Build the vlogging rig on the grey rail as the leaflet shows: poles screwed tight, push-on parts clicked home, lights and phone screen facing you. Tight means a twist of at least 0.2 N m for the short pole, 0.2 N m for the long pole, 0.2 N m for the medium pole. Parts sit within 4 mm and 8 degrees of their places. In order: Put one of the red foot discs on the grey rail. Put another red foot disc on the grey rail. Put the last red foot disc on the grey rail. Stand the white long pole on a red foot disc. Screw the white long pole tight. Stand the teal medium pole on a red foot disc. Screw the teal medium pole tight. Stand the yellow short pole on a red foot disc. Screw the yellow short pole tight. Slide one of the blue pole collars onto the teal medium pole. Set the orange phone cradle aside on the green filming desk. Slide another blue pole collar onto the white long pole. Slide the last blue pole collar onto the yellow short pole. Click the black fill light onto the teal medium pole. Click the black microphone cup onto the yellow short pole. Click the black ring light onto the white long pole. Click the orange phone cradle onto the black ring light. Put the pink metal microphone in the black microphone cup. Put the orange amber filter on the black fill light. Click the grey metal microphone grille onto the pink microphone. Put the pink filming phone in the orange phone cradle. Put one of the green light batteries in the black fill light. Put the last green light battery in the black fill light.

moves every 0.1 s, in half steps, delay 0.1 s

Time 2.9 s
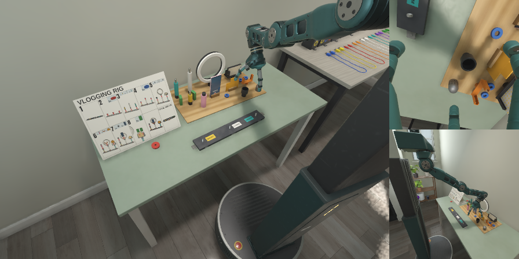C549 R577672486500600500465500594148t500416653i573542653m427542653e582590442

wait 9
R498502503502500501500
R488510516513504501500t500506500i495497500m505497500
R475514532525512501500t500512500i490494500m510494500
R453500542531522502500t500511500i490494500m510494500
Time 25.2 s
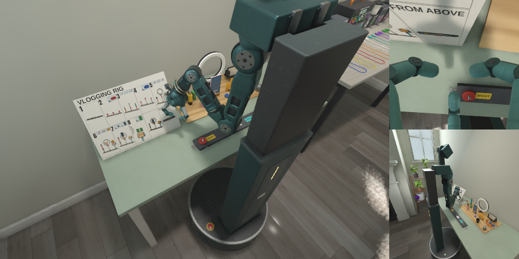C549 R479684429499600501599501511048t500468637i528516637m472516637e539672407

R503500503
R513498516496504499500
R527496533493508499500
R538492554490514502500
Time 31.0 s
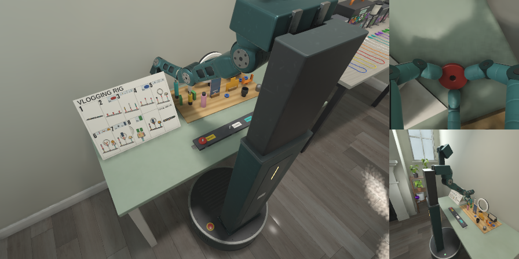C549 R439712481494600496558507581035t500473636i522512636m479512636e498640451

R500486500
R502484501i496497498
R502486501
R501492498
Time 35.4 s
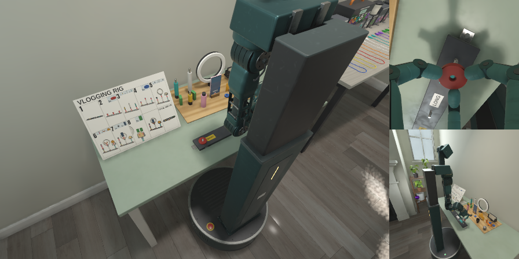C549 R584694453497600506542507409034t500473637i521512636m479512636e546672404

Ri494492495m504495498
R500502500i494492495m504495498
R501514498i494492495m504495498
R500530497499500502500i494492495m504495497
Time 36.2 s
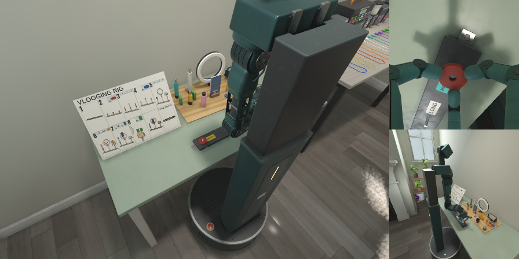C549 R585701453497600505542506409034t500473637i521512636m479512637e543672402

R500510500i494492495m503495497
R500508500i494492495m503495497
R500506500i494492495m503495497
R500506500i494492495m503495497
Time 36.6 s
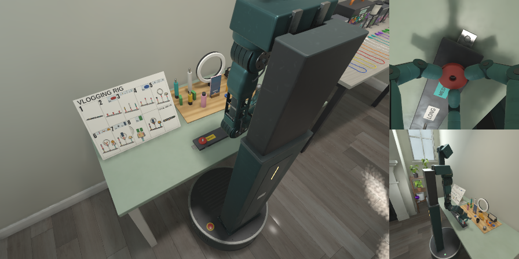C549 R585704453497600505542506409034t500473637i521512636m479512636e542672401

Ri494492496m503495498
Ri494492496m503495498
Ri494492495m503495498
Ri494492495m503495498
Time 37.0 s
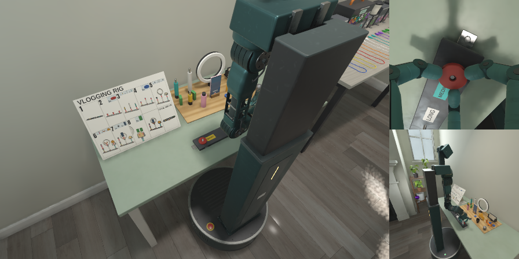C549 R585705453497600505542506409034t500473637i521512637m479512636e542672401

Rt500505497i496495497m501496499
R500508500i496495497m501496499
R500516500t500506497i496495497m501496499
R500518500i496495497m501496499
R500514500i496495497m501496499
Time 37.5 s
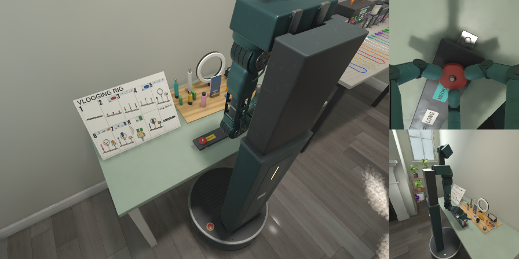C549 R585707453497600505542506409034t500473637i522512637m479512637e541672401

Ri496495497m501496499
Ri496495497m501496499
Ri496495497m501496499
Ri496495497m501496499
Rt500505497i496496497m501497498
Rt500502499i499498499m500499499
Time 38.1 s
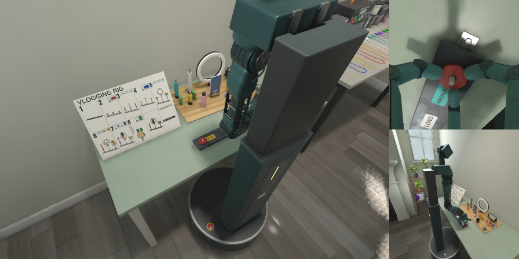C549 R585708453497600505542506409034t500473637i522512636m478512637e541672400

Rt500499500i501500500m499500500
Ri501501500m499501500
Rt500497500i502501500m498501500
Rt500495500i505503500m495503500
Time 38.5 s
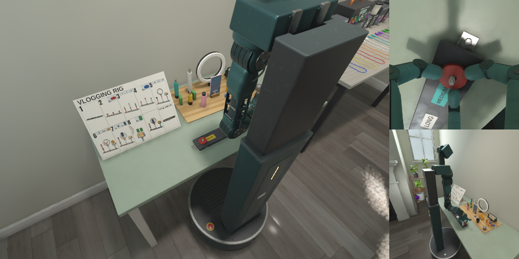C549 R585708453497600505542506409035t500473636i522513636m478513636e541672400

Ri505503500m494503500
hold
hold
R500482500
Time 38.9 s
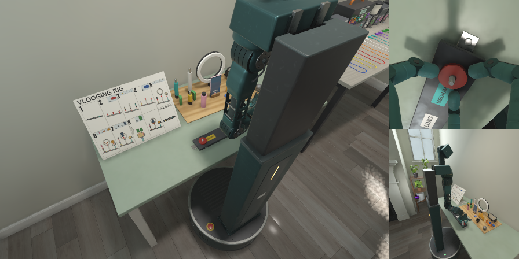C549 R585708453497600505542506409046t500468636i527515636m473516636e541672400

R500462500
R500450500
R503448500t500500501i501501501m500500501
R513456503503494490500
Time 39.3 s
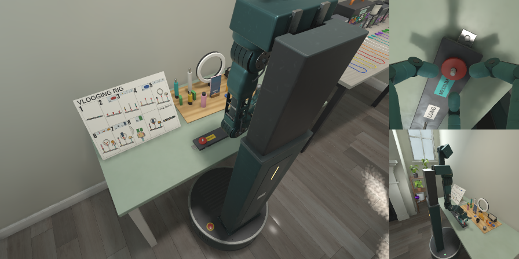C549 R585701453497600505542506409048t500468636i527516637m472516636e543672402

R526466509508484475500
R537476518508470462500
R545486528508458454500
R538498538503448453500
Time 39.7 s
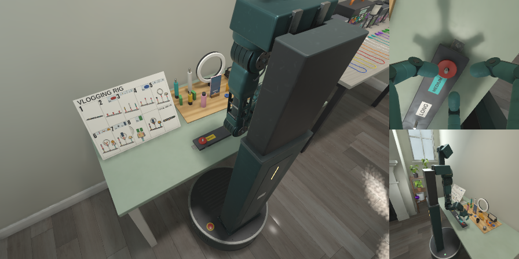C549 R590693455513599510553502415049t500468637i528516637m472516637e546672404

R523510544498440456500
R509514547497438458500
R498510548498436459500
R491506548497436461500
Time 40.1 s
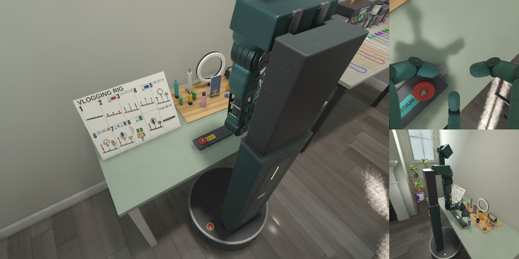C549 R597694465538590522581479445049t500468637i528516637m472516637e546672404

R487500546497434461500
R482494543498436462500
R479490540501436462500
R477488536500434460500
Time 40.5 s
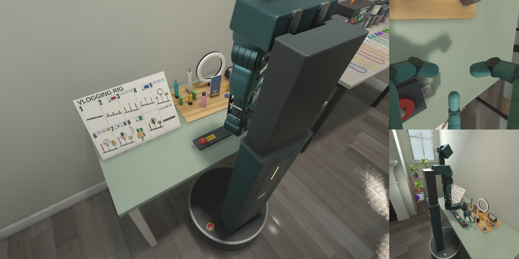C549 R594694475548577542587452489049t500468637i528516637m472516637e545672404

R477486530500434460500
R474486525498436462500
R470488517496436462500
R464492509491436461500
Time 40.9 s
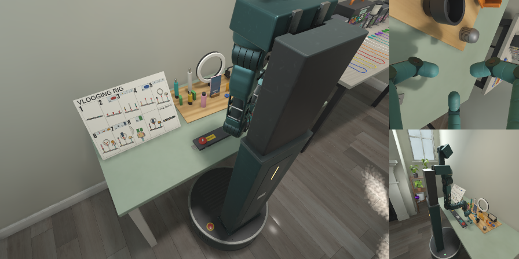C549 R589691483542563565565429527049t500468637i528516637m472516637e544672401

R458494503490436460500
R451496503488436461500
R446500501486436461500
R445504503483438462500
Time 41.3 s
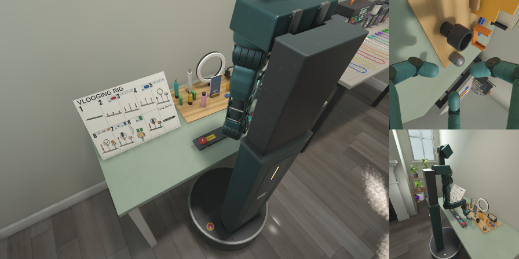C549 R579689484525559577520419555049t500468637i528516637m472516637e542672397

R444506504481438463500
R444508504480436465500
R448508503482436466500
R455506504481434470500
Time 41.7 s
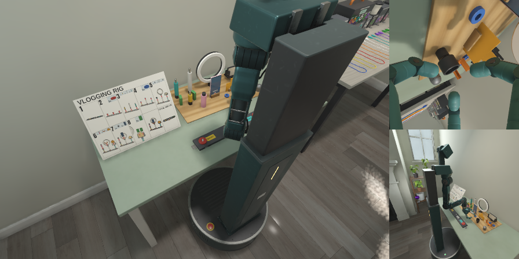C549 R567691485505565576469429563049t500468637i528516637m472516637e543672396

R461504503481432473500
R467504501480432475500
R473506495480432475500
R475506489480432475500
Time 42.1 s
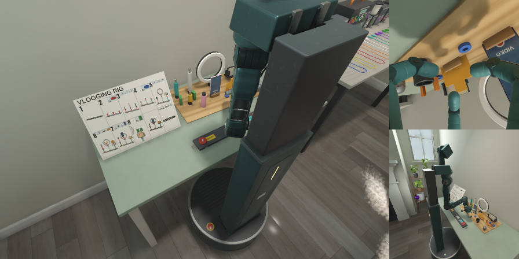C549 R557692485485576563427449545049t500468637i528516637m472516637e544672400

R478508486481432473500
R483508486483432470500
R489508485483432467500
R492500485480434468500
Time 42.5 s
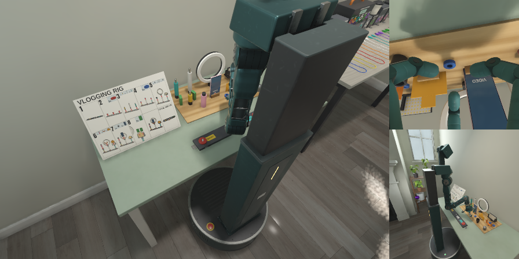C549 R552694482476588540405471506049t500468637i528516637m472516637e545672404

R495492485478438468500
R497482485476442466500
R497476485475446468500
R496478489478456473500
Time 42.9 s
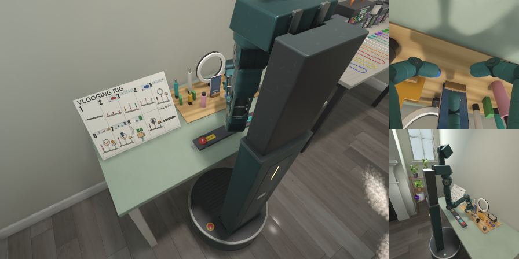C549 R551693478486598514407492463049t500468637i528516637m472516637e545672408

R498484490483468480500
R500490494491484489500
hold
R500500500500500500500
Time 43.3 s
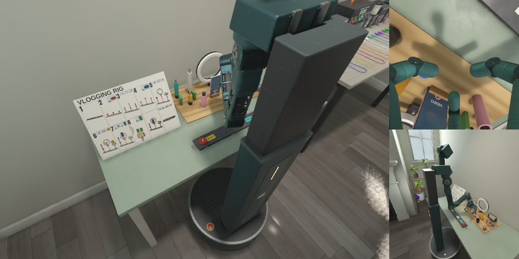C549 R551689475500600500419500442049t500468637i528516637m472516637e544672413

hold
hold
B498500503
B496500508
B492500516
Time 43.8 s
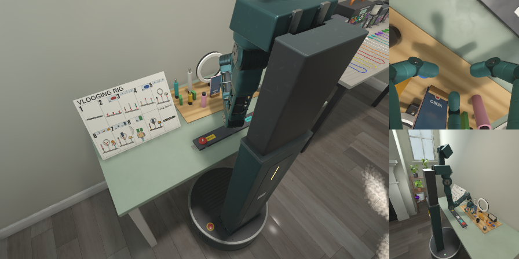C549 R551689475500600500419500441049t500468637i528516637m472516637e544672413

B488500523
B485500529
B482499535
B479499542
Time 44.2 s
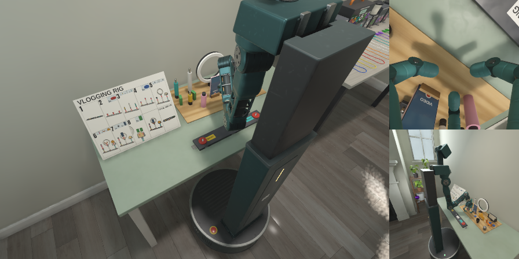C549 R548689471500600500423500437049t500468637i528516637m472516637e545672408

B476499546
B473499551
B470498557
R499500498500498500500 B468498563
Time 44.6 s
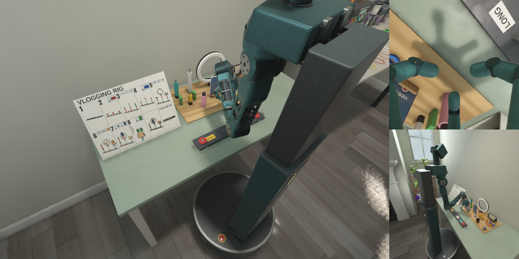C549 R542689460500600500432500426049t500468637i528516637m472516637e547672398

B466498565
B464498569
B462497573
B460497577
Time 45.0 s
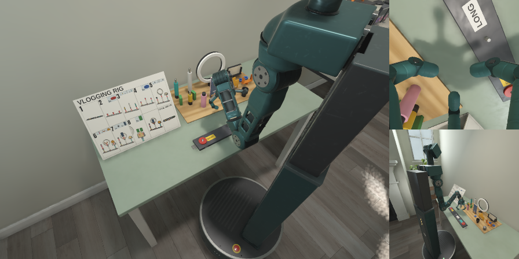C549 R536689444500600500449500414049t500468637i528516637m472516637e554672384

B459497578
B458497579
B457496582
B457496583
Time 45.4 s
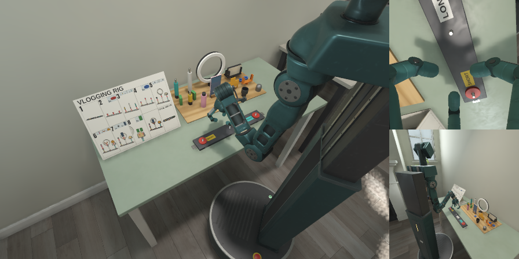C549 R534689423500600500472500404049t500468637i528516637m472516637e566672369

B457496582
B457496580
B457496581
B458496580
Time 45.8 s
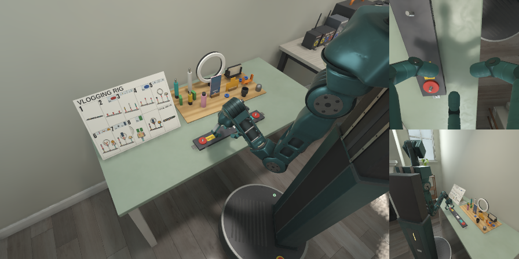C549 R537689401500600500497500400049t500468637i528516637m472516637e581672357

B459496578
B460497575
B462497572
B464497570
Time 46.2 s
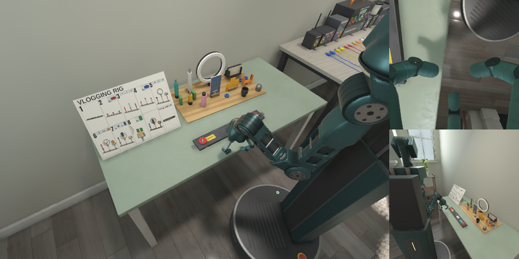C549 R545689382500600500522500402049t500468637i528516637m472516637e599672350

B465497567
B467497562
B470497557
R499500502 B472498552
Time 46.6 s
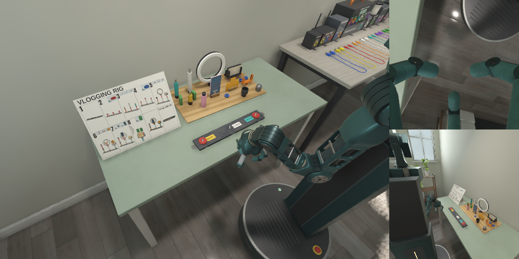C549 R555689367500600500542500409049t500468637i528516637m472516637e615672347

B474498546
B478498540
B481498534
B484499528
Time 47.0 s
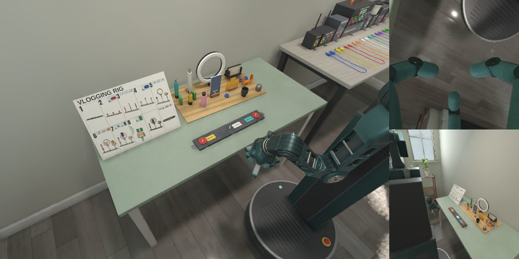C549 R565689358500600500555500417049t500468637i528516637m472516637e627672348

B488499522
R499500502 B491499517
R499500501500502500500 B494499512
B498499506
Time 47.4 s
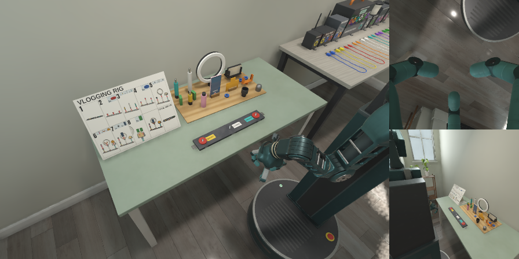C549 R570689355500600500561500421049t500468637i528516637m472516637e633672349

B502499503
B507499503
B513499504
B520499505
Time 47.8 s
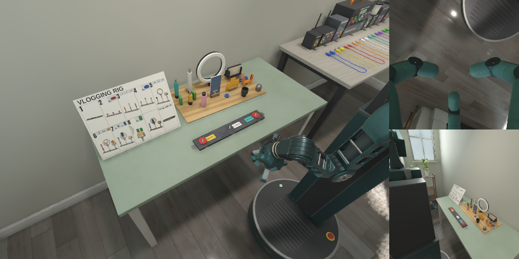C549 R570689354500600500561500421049t500468637i528516637m472516637e632672348

B525499507
B531500510
B536500511
B541500510
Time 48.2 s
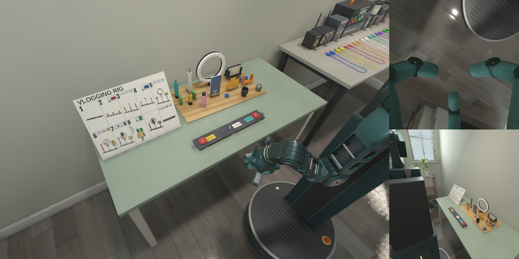C549 R559689348500600500560500420049t500468637i528516637m472516637e619672341

B545501509
B550501510
B554501508
B558502507
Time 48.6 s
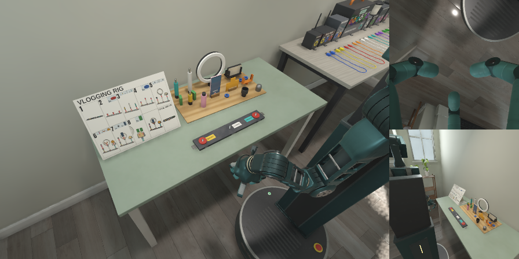C549 R544689339500600500561500420049t500468637i528516637m472516637e606672332

B562502506
B565502504
B567502502
B569502501
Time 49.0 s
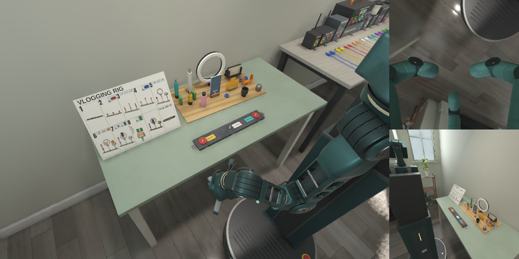C549 R521689323500600500561500421049t500468637i528516637m472516637e584672317

B570502499
B572501498
B573501498
B573501498
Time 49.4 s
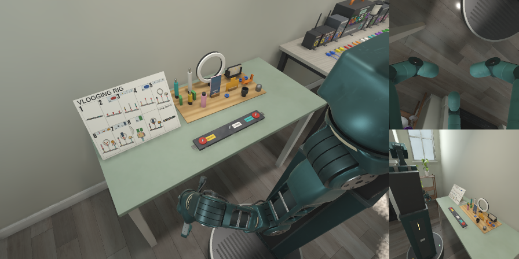C549 R495689306500600500562500421049t500468637i528516637m472516637e558672300

B572501498
B572501498
B570501498
B569501497
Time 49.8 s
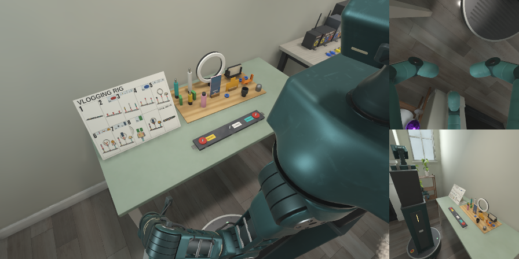C549 R468689288500600500562500421049t500468637i528516637m472516637e531672283

B567501497
B564500498
B560500498
B557500499
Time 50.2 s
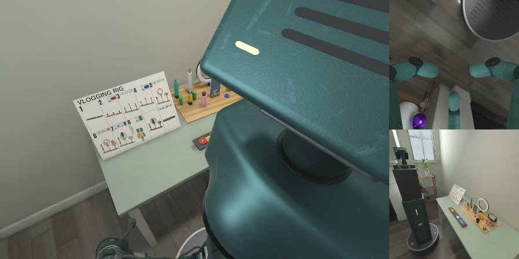C549 R443689272500600500562500421049t500468637i528516637m472516637e506672267

B553500500
B548500499
B544500500
B539500500
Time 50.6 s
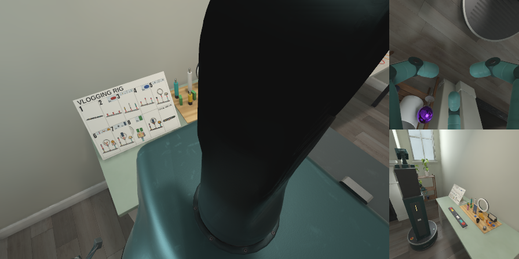C549 R424689259500600500561500421049t500468637i528516637m472516637e486672254

B534500500
B528500500
B523500500
B517500500
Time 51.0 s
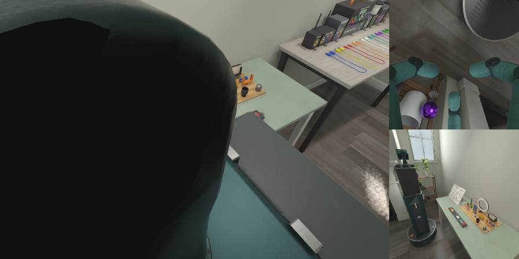C549 R411689251500600500561500421049t500468637i528516637m472516637e473672245

B512500500
hold
hold
hold
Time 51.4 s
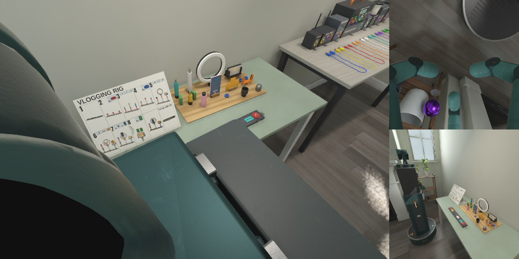C549 R406689248500600500561500421049t500468637i528516637m472516637e469672243

hold
hold
hold
hold
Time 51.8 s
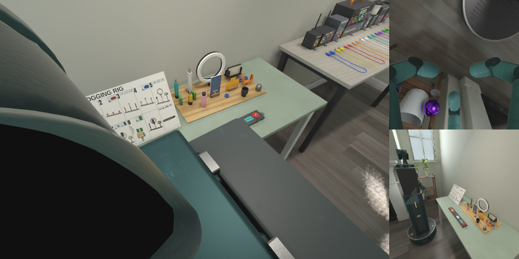C549 R406689248500600500561500421049t500468637i528516637m472516637e469672243

hold
hold
B506500500
B519500500
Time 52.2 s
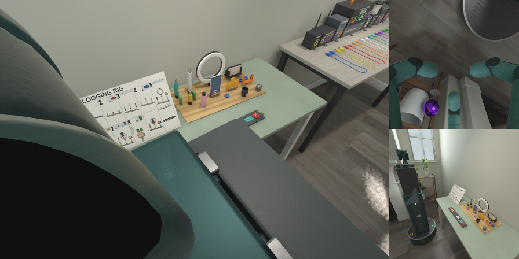C549 R406689248500600500561500421049t500468637i528516637m472516637e468672242

B535500500
B547500500
B552500500
B550500500
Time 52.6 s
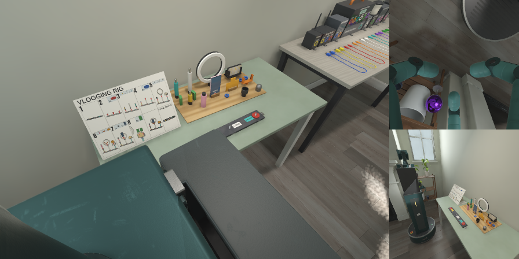C549 R396689241500600500562500421049t500468637i528516637m472516637e458672235

B541500500
B528500500
B512500500
B504500496
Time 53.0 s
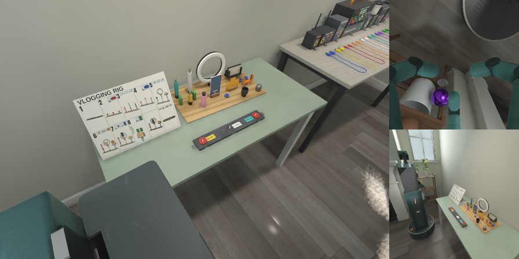C549 R379689230500600500562500421049t500468637i528516637m472516637e443672225

B504500489
B510500480
B515499471
B520499463
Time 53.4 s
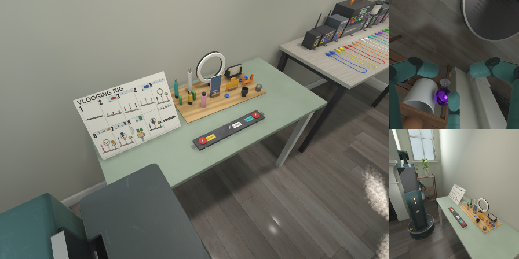C549 R378689232500600500559500419049t500468637i528516637m472516637e440672225

R497502500 B523499456
B527499449
B530498442
B533498436
